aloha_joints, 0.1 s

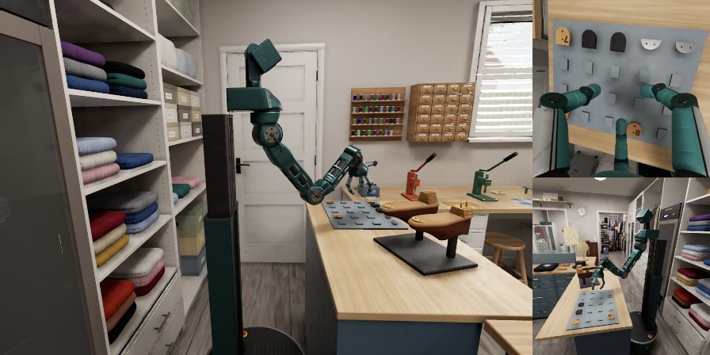R joints -20 32 106 31 -88 145, 552 250 1069, 26 19 -95, -37 -88 -28, 68, tips 0 -43 152, 35 20 152, -37 21 153. Torso joints 737. Base. Camera 114 -1125 1433, -4 98 -21, 100 3 -2
[-0.356, 0.553, 1.845, 0.544, -1.529, 2.522, 0.46, 0.000, -0.043, 0.152, 0.035, 0.020, 0.152, -0.037, 0.021, 0.153, 0.737, 0.000, 0.000, 0.000]

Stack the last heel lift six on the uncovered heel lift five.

[-0.426, 0.492, 1.831, 0.592, -1.398, 2.534, 0.46, 0.000, -0.043, 0.152, 0.035, 0.020, 0.152, -0.037, 0.021, 0.153, 0.737, 0.000, 0.000, 0.000]
